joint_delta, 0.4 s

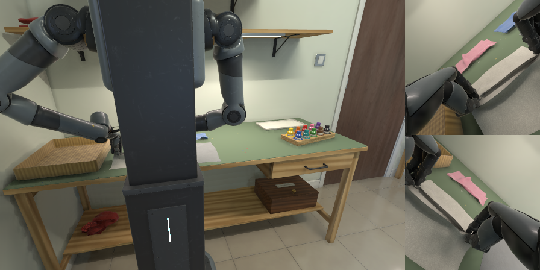R joints 7 18 -72 95 -25 -69 77, 370 51 50, 0 0 -100, 100 10 0, 0, tips 17 32 123, 24 48 124, 6 47 124, -13 48 121. L joints -10 61 -52 113 -16 -39 78, 379 238 50, 0 -1 -100, -100 8 0, 0, tips 17 -33 123, 24 -47 124, 6 -48 124, -13 -48 121. Torso joints 810. Base. Camera -621 -20 489, 92 -17 -36, -19 -98 -2

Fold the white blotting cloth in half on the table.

R495508501599512410459501t504531487i499482491m500491495r500500500 L477579519613529455506500t504468486i499518491m500507496r500500500 B500500500
